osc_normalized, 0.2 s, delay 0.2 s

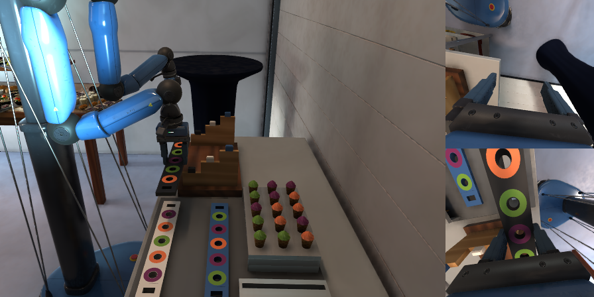R 376 -165 146, 3 0 -100, -100 0 -3, 54. L 282 442 148, 15 1 -99, 0 100 1, 94. Base. Camera 540 -1088 638, -1 90 -44, 100 2 1

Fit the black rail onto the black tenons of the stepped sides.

[0.067, 0.335, 0.005, -0.003, -0.001, 0.008, 0.07, 0.000, 0.000, 0.000, 0.000, 0.000, 0.000, -1.00, 0.000, 0.000, 0.000]
